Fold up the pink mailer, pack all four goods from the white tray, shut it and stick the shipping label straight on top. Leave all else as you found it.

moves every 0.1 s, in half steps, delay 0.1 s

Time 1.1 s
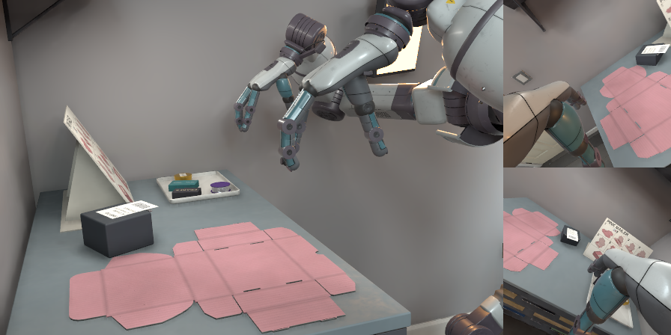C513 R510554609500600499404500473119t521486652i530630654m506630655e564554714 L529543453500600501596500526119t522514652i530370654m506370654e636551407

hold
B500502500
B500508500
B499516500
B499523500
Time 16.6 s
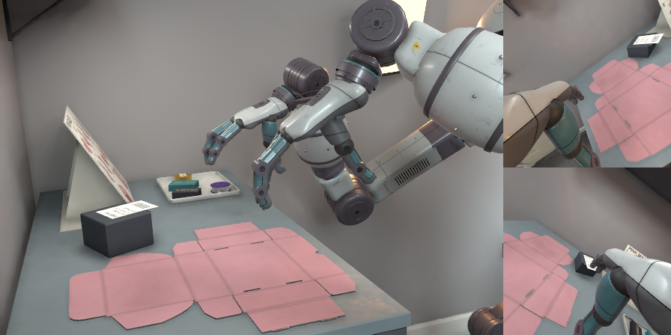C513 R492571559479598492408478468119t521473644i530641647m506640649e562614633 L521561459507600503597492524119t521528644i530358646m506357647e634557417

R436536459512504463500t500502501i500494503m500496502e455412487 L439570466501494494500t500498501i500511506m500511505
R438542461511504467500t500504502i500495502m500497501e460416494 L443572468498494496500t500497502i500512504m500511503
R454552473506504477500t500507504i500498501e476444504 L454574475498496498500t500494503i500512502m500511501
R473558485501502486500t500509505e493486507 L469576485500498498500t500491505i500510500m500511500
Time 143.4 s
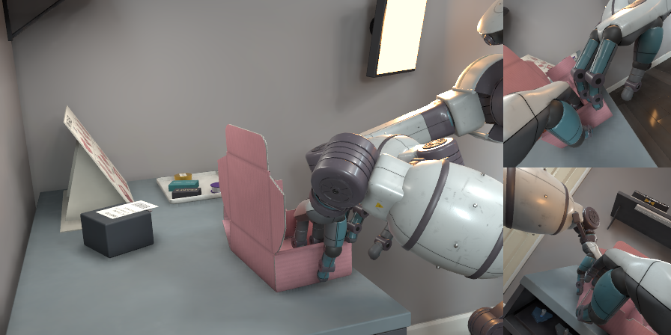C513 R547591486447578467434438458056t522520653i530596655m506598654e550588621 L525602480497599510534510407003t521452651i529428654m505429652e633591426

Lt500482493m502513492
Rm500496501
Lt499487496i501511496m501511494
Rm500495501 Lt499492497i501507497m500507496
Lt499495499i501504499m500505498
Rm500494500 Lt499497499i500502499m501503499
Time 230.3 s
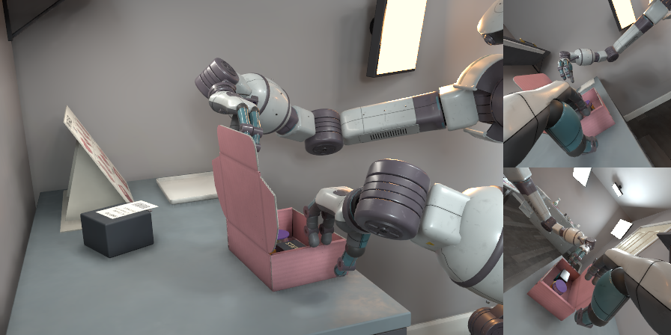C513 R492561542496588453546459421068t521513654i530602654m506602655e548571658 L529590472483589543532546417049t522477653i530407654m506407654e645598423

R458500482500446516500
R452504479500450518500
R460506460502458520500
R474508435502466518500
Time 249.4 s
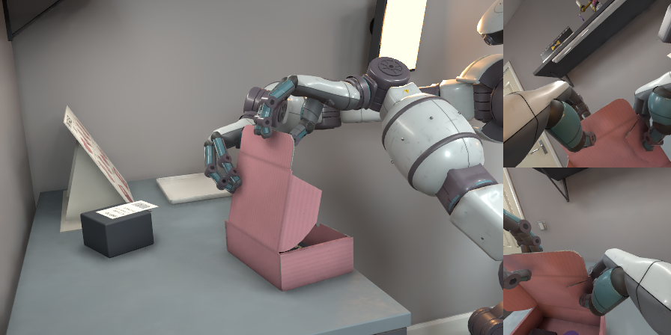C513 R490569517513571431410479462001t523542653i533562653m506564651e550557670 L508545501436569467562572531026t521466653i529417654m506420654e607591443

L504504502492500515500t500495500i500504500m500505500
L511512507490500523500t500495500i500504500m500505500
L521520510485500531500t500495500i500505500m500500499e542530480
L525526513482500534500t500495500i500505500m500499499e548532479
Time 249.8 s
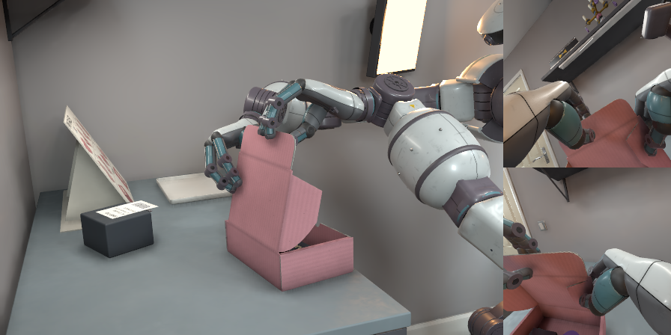C513 R490569517513571431410479461001t523542653i533562653m506564651e550557670 L509545502429560464554580527018t522461653i529422654m506425655e612595442

L523530512482500534500t500495500i501500500
L521536510482502534500t500495500
L517540508482502534500t500495500
L512546505482500534500t500495500e547536491
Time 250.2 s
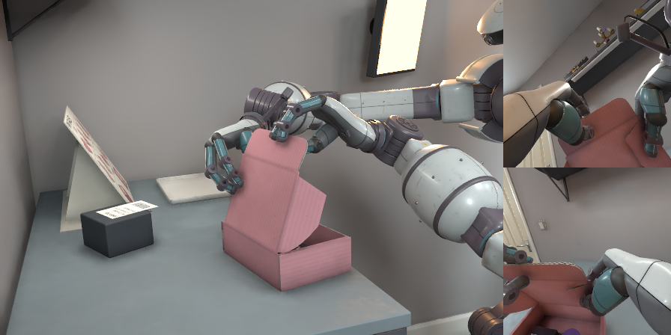C513 R491570517513572431410479461001t522541653i533560653m506565651e550557670 L514550504416533458529594515012t522455653i530421655m506423655e622602438

L506552505482500534500t500495500m500501500e541532494
Rt503527490 L496558500485500529500t500497499i499506499m500503499e534528497
L486560495490500519500t501489495i499513496m500507497e524524502
L477552490495500510500t502480491i499520494m501511496e514516503
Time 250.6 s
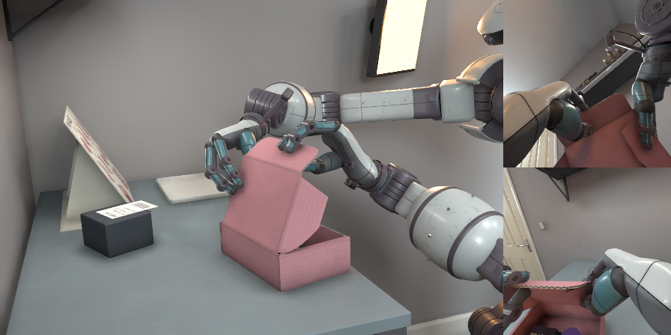C513 R491570517513572431410479461001t521541653i533560652m506566651e550557670 L516556505411509455508600504010t522450654i531418656m506420656e630609437

L473544487t503475488i499524492m501514495
R500496500 L488514495503500494500t502481491
L508486505505500486500
L513470507510498479500t503480490
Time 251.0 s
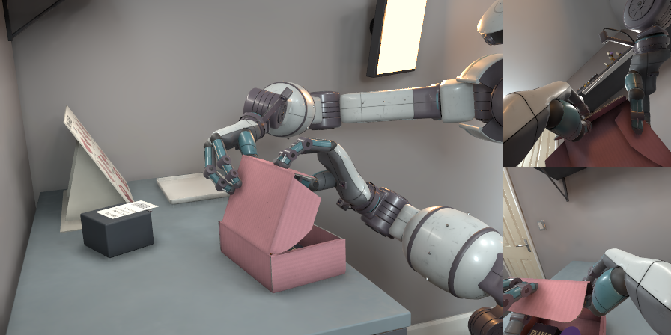C513 R490570517513572431410479462001t521542653i533561653m506565651e550557670 L513563503411501455500600501000t522442650i530422655m506421655e632611437

L509464507513498473500i500519493e474480501
Rt505527490 L508462505515500471500e470474501
L506466505513500475500e470478503
L504478502508500485500
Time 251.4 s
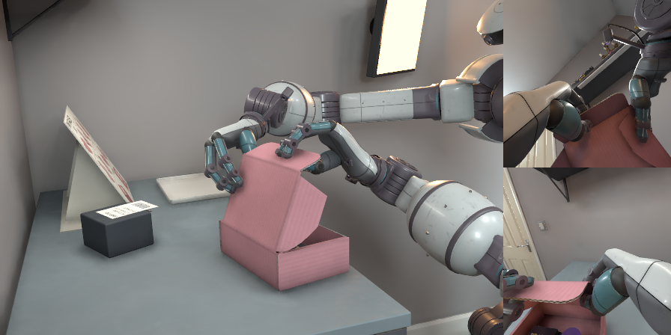C513 R491569517513571431410479461001t521541653i533560652m506565651e550556670 L515557505413520456518598509000t523441650i530424654m506424655e628607437

R496506502
hold
hold
L500500500500500500500
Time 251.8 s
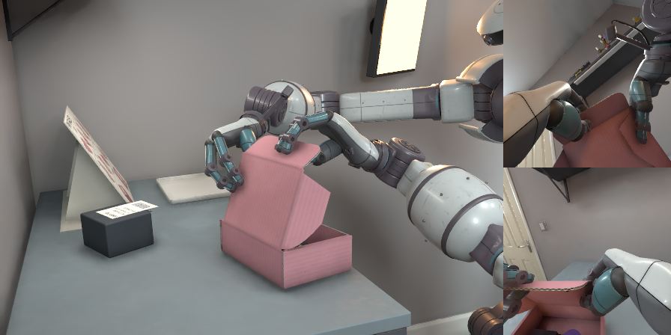C513 R491569517513571431410479461001t521541653i533560652m506565651e550556670 L515555505414528457525596512000t523441650i530424654m506424654e625606438

hold
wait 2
L500500500500500500500
hold
hold
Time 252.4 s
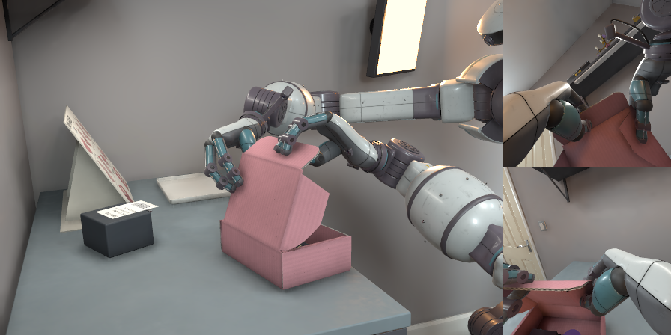C513 R490569517513571431410479461001t521541653i533560652m506565651e550556670 L515555505415528456525596512000t523441649i530424655m506424654e625606438

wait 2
Lt501491496i499510497m500504498
Lt499500500i500501500m500501500
Lt500501500i500499500m500499500
hold
Lt500500499i500500499m500499499
Lt500501500i500499500
Rt506527490m501489495 Lt500505500i500495500m500495500
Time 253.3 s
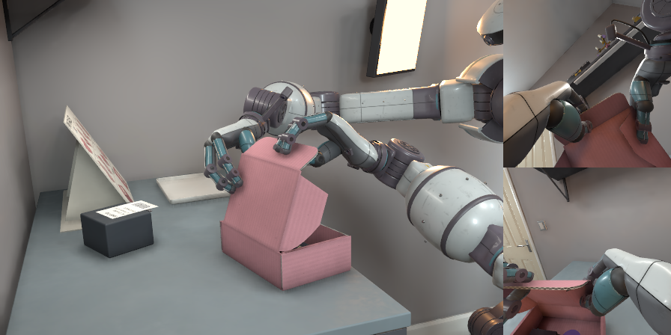C513 R490569517513572431410479461001t521541653i533560652m506565651e550557670 L515555505414528456525596512001t523443650i530422655m506422655e625606438

Lt499519502i500491500m500491500
Lt499523503i499487499m500487500
Rm499491495 Lt499521503i499491500
Rt505524491i496485492m499492496 Lt499513502i500496500m500496500
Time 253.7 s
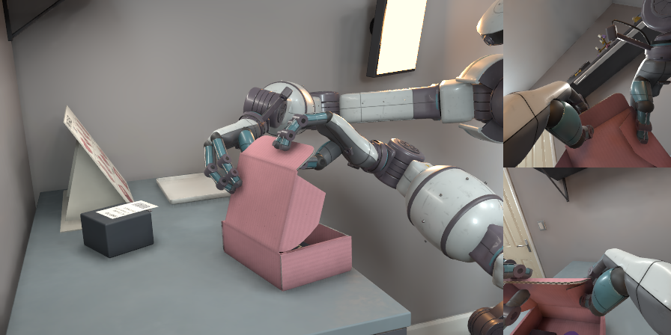C513 R490569517513572431410479462001t522542653i533561653m508565652e550557670 L515555505414528456525596512024t522458651i530413655m506414654e625606438

Rt504517495i496489495m499495498 Li500501500m500501500
Rt504520493i496487493m500493496 Li500503500m500503500
Rt505523492i496485493m500492496 Li500503500m500503500
Rt505526490i498484492m501490495 L516496486t500501500i500503500
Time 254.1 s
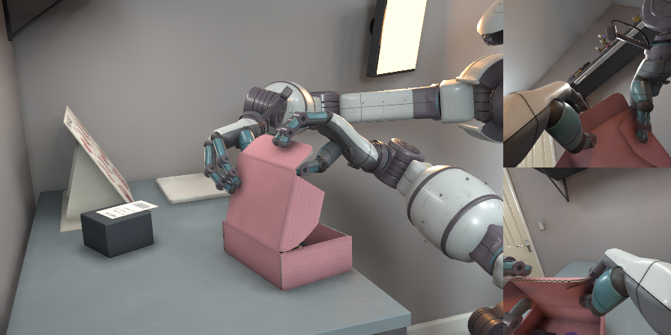C513 R490569517513572431410479462002t522542653i531562653m506566652e550557670 L515555505414528456525596512040t521470653i530410654m506410654e625606438

Ri499485493m501490495 L544490462
Ri502487494 L565490436504504496500e583466434
Ri503488494 L567492416511510491500e611442415
Ri501486494 L558498403520516484500e633438417
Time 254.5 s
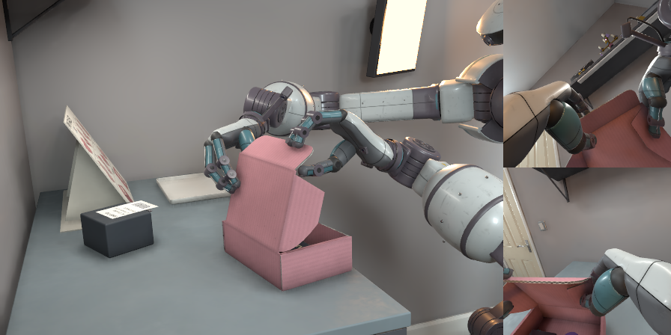C513 R490569517513571431410479461001t522542653i527562653m506565652e550557670 L523554497414529458526596513038t521471653i530412655m506412655e635603430

Ri499485493 L547502398527520477500e646446430
L530506407531526471500e643432440
L508508422536530467500
L491510435538530466500
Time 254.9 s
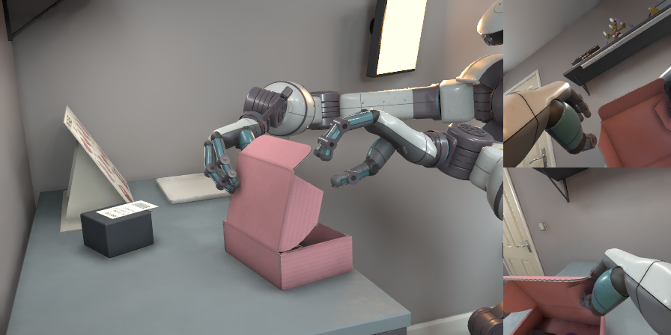C513 R490569517513571431410479462001t522543652i528563653m506565652e550557670 L533555478416549478544587524038t521471653i530413654m506412654e665589415

Rt504525491i501485493 L480512444540530464500
L475514451538530466500
L474514457535528469500
L472516461533526471500
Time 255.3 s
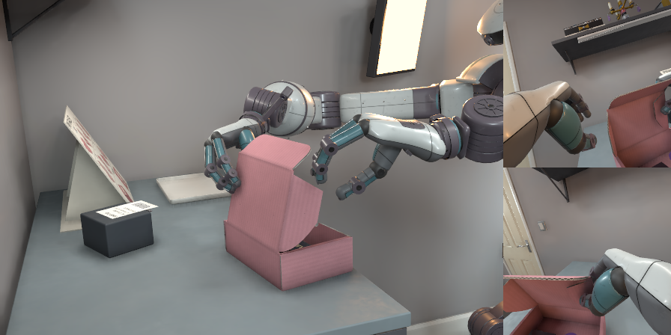C513 R490569517513571431410479462001t523543652i530563653m506565652e550557670 L531558468428568508567567532038t521471653i530413654m506412654e680569408

Rt502525491i498484492 L465522470533526471500
L456528481533526471500
L450532497533526471500e424554514
L447536511529524475500e413564521
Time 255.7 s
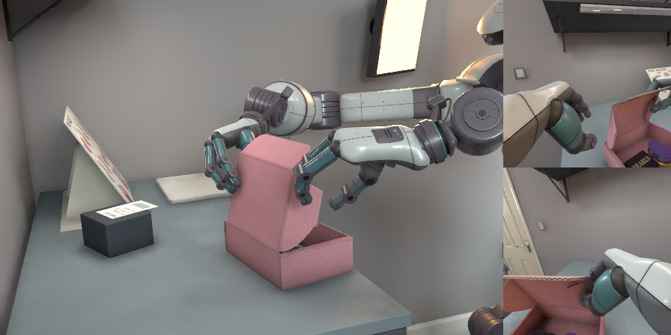C513 R490569517513572431410479462001t523542653i529562653m506565652e550557670 L524563462451577541587540530038t521471653i530413654m506412654e677567408

Ri500485493 L462530514520516482500
L483510508509506493500
hold
hold
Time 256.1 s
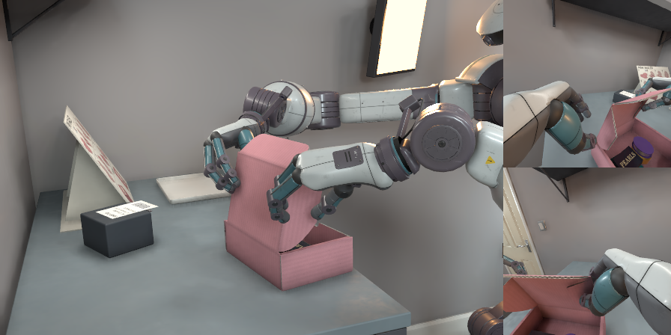C513 R490569517513571431410479462001t523542653i530562653m506565651e550556670 L517568465467575558594524523038t521471653i530413654m506412654e664576411

hold
hold
L494502517500498498500
L492502535502492498500
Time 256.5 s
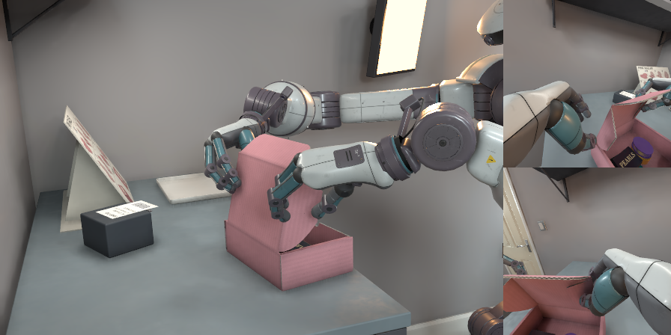C513 R490569517513571431410479462001t523542653i531562653m506565651e550557670 L517568465467574558594524524038t521471653i530413654m506412654e664576411

L496504544504482500500
Rt501525491 L500504542506476501500
L500506540506474503500
R502504500500500502500 L498506540504476504500
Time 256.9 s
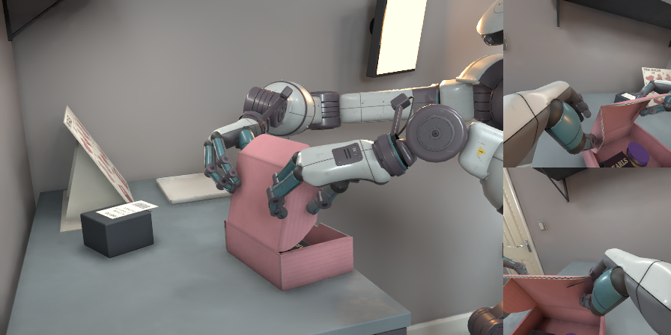C513 R490569517513571431410479462001t523542653i531562653m506565651e550557670 L516568473461573556591522535038t521471653i530413654m506412654e662578412

R508506501495492510500 L505508531499486510500t501500500
R516510504490484519500 L514512520492496515500
R522514504490488523500 L519516512490500519500
R523516506488496523500 L521516510490500519500
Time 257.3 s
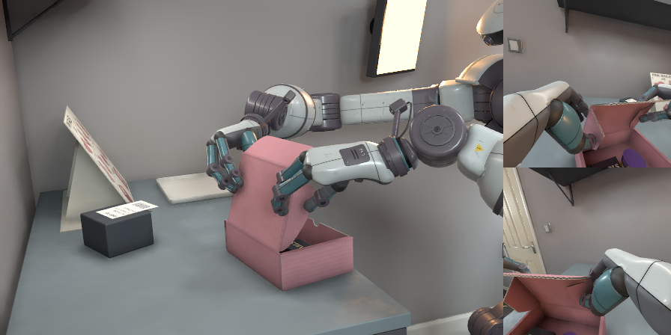C513 R491569518512571430413474459001t523542653i531562653m506564651e551559673 L516569478451570551585527545038t521471653i530413654m506412654e663581412

R521518506488498523500 L519518510490500517500t502501500
R521518506488498523500 L517520512490500517500
R519520506488500523500 L515520510492500519500
R519522506488500523500 L515520510492500519500
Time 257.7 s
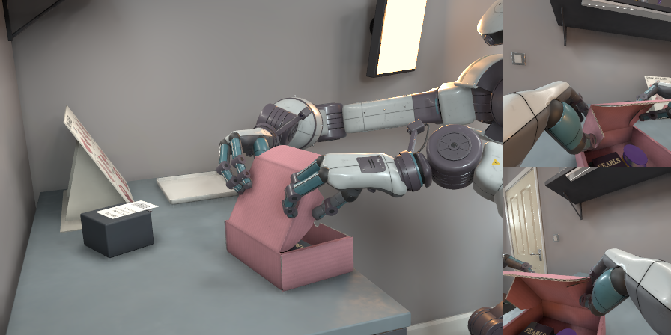C513 R496571520501565424422454459000t523542653i531562653m506564651e555569678 L521573481440566545580543542038t521471653i530413654m506412654e670583412

R520524504488500523500 L513522509490500519500
R518526504486498523500t500524491m501491495 L511524509490502519500t501500500
R516526504486498523500 L511524507492502517500e525534511
R514526501488500523500 L510522505492500515500e521538514
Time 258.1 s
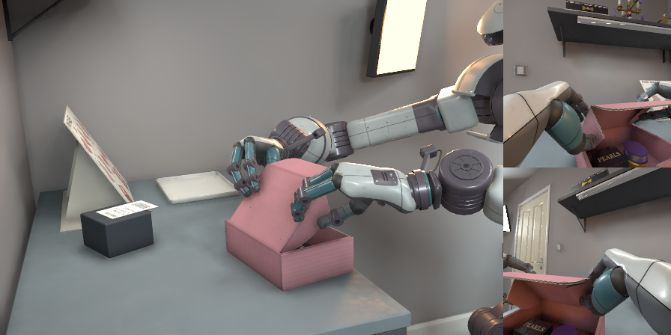C513 R499574522491557418431437464001t523542653i531562653m506564651e560585681 L524577483431560541573557538038t521472653i530413654m506412654e677590413

R508520499 L506516503495500512500e513528511
R502514496498500504500 Lt501499500
R498508496
hold
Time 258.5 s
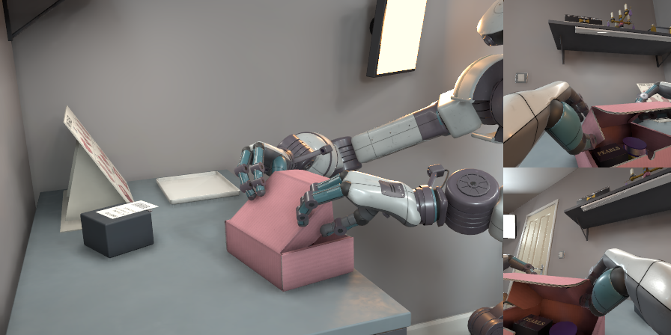C513 R501576522485551415438428468001t523542653i531562653m507564651e565596680 L525580483427556539568565535039t521472653i530413654m506412654e680595415

L500500496t501501500i500498500m500498500
L513498467500500498500t501506500i500494500m500495500
L526494442498498496500t501510500i500491500m500491500
L521480448497498488500t501514500i500489500m500489500
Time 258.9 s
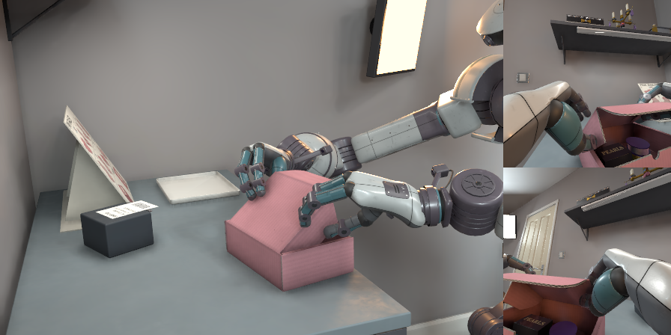C513 R501576522485551415438428468001t523542653i531562653m507564651e565596680 L527580478427557538568564535045t522475653i530409655m506409655e683592414

R498506496500500500500 L511466471496496479500t500509500
L504460480494494475500t499504500
L504462482493494473500t499500500
L503462488493494471500
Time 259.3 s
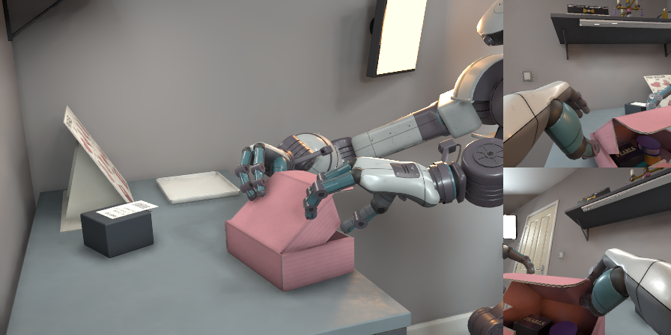C513 R501576522485551415439428468001t523542653i531562653m507564651e565596680 L530573472435568534576555536065t522485653i530400655m506400655e686574409

L498462498493494469500t500499500
L496464504491496469500
L493466507491496467500
Rt499525491 L488468517492494465500
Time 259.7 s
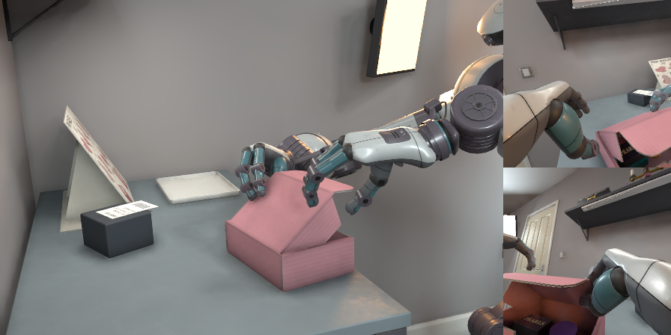C513 R501576522485551415439428468001t523542653i531562653m507564651e565596680 L531566471450582528585539536064t522484653i530400655m506400655e676571408

L483470528492492463500e369506525
L478474538490492459500
L471478551489492455500
L463486567487492454500
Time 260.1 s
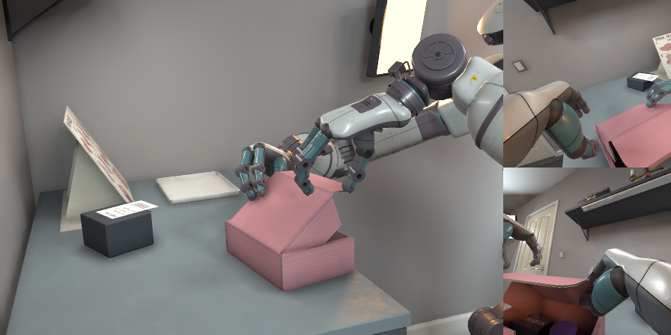C513 R501576522485551415439428468001t522542653i531562653m507564651e565596680 L529560478475594521591516538064t522484653i530400655m506400655e650572413

L455496584486492458500e340462572
L452508596490492465500e369440567
L450516597491494471500e395420560
L452518592492494475500e416412554
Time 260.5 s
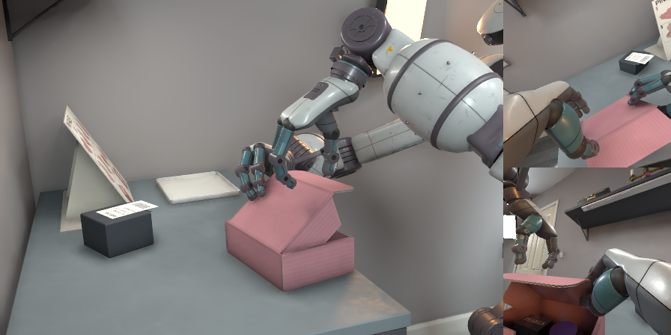C513 R501576522485551415438428468001t522542653i531562653m507564651e565596680 L521560496503599512590492542064t522484653i530400655m506400655e617564427

L460516576494496479500e437418546
L468514559495496485500e454432539
L483508530499498494500e480460518
L493504509
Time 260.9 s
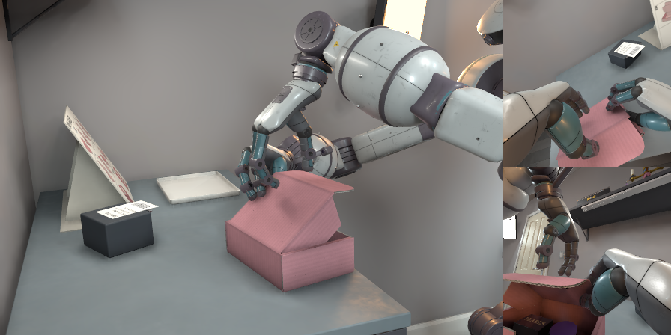C513 R501576522485551415438428468001t522542653i531562653m507564651e565596680 L514563511517598508587482546064t522484653i530400655m506400655e602546438

hold
hold
L506514503500500502500e511490491
L514524505497500506500e518484486
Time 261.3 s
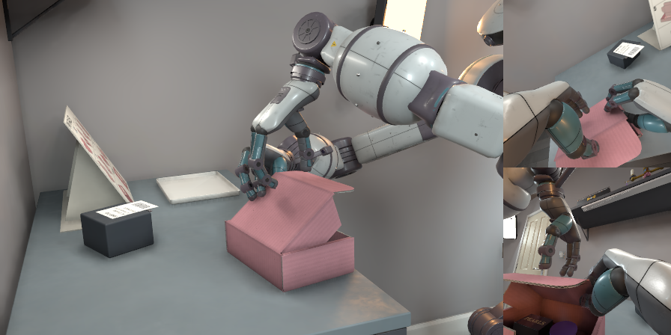C513 R501576522485551415438428468001t522542653i531562653m507564651e565596680 L514564511516598508587482545064t522484653i530400654m506400655e602545438

R494504497502500496500 L517530506497500508500e522494480
R492502497505500492500 L516530506495500510500
R492498497505502490500 L504530500495500512500
R492494499503502490500e488466503 L492532497493500513500
